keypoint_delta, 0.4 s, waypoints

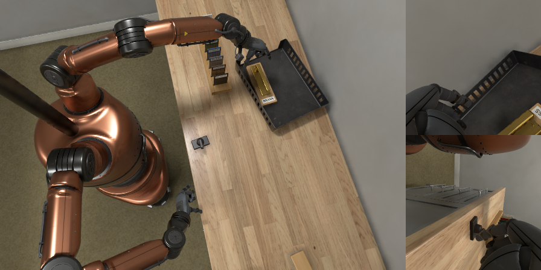R -39 1037 74, 59 76 26, -41 1 91, 61, tips 13 -11 103, 12 89 103, 5 37 62, -8 34 55. L 197 930 571, 13 96 -24, -95 5 -31, 60, tips 13 10 103, 13 -89 104, 6 -37 62, -8 -34 55. Camera 1120, -1 96 29, 100 1 0

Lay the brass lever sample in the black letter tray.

done
